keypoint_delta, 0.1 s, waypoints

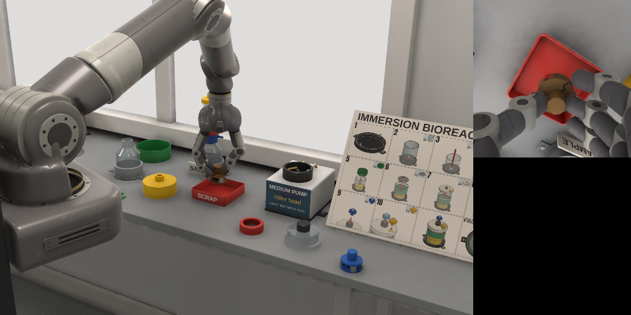R -40 633 1559, 0 100 0, -100 0 3, 17, tips 0 -17 176, 30 29 178, 0 24 177, -30 30 178. Camera 725, 0 36 93, 100 -1 0

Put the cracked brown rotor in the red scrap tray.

R500515500486500501514500500t500508496i500500500m500489496r500500500
